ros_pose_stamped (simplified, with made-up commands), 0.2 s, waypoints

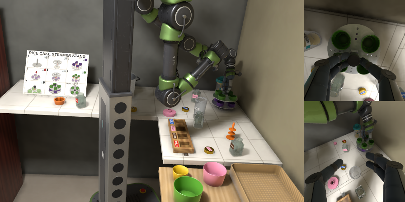R 431 -20 1246, 54 55 -64, 72 -70 0, 54, tips 0 -36 145, 12 35 147, -12 35 146. L 701 112 1027, 1 0 -100, -28 -96 0, 22, tips 0 20 144, 12 -19 146, -12 -19 146. Base. Camera -482 -1343 1708, 36 84 -41, 93 -37 8
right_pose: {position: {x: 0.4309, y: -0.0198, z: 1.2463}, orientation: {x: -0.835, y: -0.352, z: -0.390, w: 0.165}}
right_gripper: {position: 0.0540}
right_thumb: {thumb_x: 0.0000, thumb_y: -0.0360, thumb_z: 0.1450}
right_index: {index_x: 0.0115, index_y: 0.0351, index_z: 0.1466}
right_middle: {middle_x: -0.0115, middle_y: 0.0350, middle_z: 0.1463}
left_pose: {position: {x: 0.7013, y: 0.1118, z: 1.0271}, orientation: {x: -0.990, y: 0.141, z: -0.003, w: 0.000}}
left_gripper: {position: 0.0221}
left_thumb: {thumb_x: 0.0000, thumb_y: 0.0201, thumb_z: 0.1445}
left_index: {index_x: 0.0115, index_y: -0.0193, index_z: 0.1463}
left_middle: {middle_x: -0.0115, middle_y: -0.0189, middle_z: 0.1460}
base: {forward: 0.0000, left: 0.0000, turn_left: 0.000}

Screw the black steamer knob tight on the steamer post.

right_pose: {position: {x: 0.4308, y: -0.0199, z: 1.2464}, orientation: {x: -0.835, y: -0.352, z: -0.390, w: 0.165}}
right_gripper: {position: 0.0545}
right_thumb: {thumb_x: 0.0000, thumb_y: -0.0363, thumb_z: 0.1451}
right_index: {index_x: 0.0115, index_y: 0.0348, index_z: 0.1466}
right_middle: {middle_x: -0.0115, middle_y: 0.0347, middle_z: 0.1463}
left_pose: {position: {x: 0.7002, y: 0.1111, z: 1.0269}, orientation: {x: -0.990, y: 0.140, z: -0.002, w: 0.000}}
left_gripper: {position: 0.0229}
left_thumb: {thumb_x: 0.0000, thumb_y: 0.0214, thumb_z: 0.1446}
left_index: {index_x: 0.0115, index_y: -0.0207, index_z: 0.1464}
left_middle: {middle_x: -0.0115, middle_y: -0.0204, middle_z: 0.1458}
base: {forward: 0.0002, left: -0.0002, turn_left: -0.001}
